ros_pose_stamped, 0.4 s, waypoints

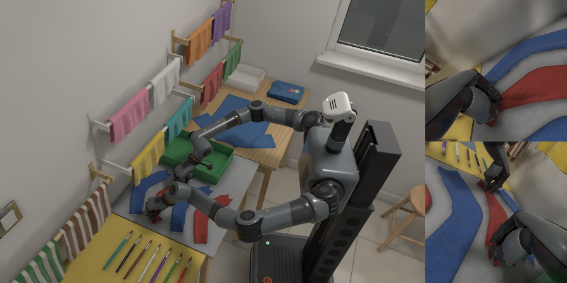R 647 -46 17, 0 0 -100, 84 54 0, 0, tips 17 44 120, 24 57 125, 6 56 124, -13 52 121. L 735 135 17, 0 0 -100, -100 -2 0, 0, tips 18 -45 120, 25 -60 124, 6 -58 124, -13 -54 121. Base. Camera 465 1039 1346, 4 -73 -68, -99 -12 7
right_pose: {position: {x: 0.6468, y: -0.0457, z: 0.0171}, orientation: {x: -0.478, y: -0.878, z: 0.000, w: 0.000}}
right_gripper: {position: 0.0000}
right_thumb: {thumb_x: 0.0168, thumb_y: 0.0443, thumb_z: 0.1203}
right_index: {index_x: 0.0244, index_y: 0.0566, index_z: 0.1245}
right_middle: {middle_x: 0.0056, middle_y: 0.0562, middle_z: 0.1239}
right_ring: {ring_x: -0.0130, ring_y: 0.0521, ring_z: 0.1213}
left_pose: {position: {x: 0.7349, y: 0.1351, z: 0.0168}, orientation: {x: 0.713, y: -0.701, z: 0.002, w: 0.001}}
left_gripper: {position: 0.0000}
left_thumb: {thumb_x: 0.0180, thumb_y: -0.0451, thumb_z: 0.1204}
left_index: {index_x: 0.0247, index_y: -0.0597, index_z: 0.1243}
left_middle: {middle_x: 0.0056, middle_y: -0.0576, middle_z: 0.1238}
left_ring: {ring_x: -0.0132, ring_y: -0.0541, ring_z: 0.1209}
base: {forward: 0.0000, left: 0.0000, turn_left: 0.000}

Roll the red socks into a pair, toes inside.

right_pose: {position: {x: 0.6464, y: -0.0468, z: 0.0212}, orientation: {x: -0.478, y: -0.878, z: 0.003, w: 0.001}}
right_thumb: {thumb_x: 0.0208, thumb_y: 0.0685, thumb_z: 0.1086}
right_index: {index_x: 0.0223, index_y: 0.0354, index_z: 0.1160}
right_middle: {middle_x: 0.0056, middle_y: 0.0461, middle_z: 0.1202}
right_ring: {ring_x: -0.0130, ring_y: 0.0495, ring_z: 0.1204}
left_pose: {position: {x: 0.7350, y: 0.1352, z: 0.0225}, orientation: {x: 0.714, y: -0.701, z: 0.001, w: 0.001}}
left_thumb: {thumb_x: 0.0210, thumb_y: -0.0671, thumb_z: 0.1091}
left_index: {index_x: 0.0227, index_y: -0.0407, index_z: 0.1163}
left_middle: {middle_x: 0.0056, middle_y: -0.0492, middle_z: 0.1201}
left_ring: {ring_x: -0.0132, ring_y: -0.0537, ring_z: 0.1209}
